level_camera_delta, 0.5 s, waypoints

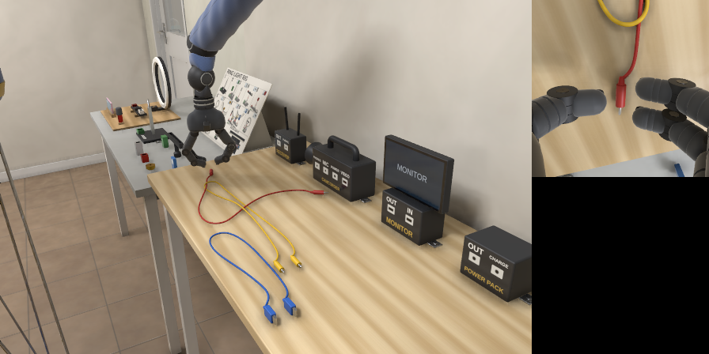R -196 518 1322, 0 100 0, -100 0 -10, 24, tips 0 -24 159, 15 22 160, -15 23 160. Base. Camera 558, -2 40 92, 100 5 0

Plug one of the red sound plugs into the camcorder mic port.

R500541499500499500501t500500500i500501500m500500500 B500500501
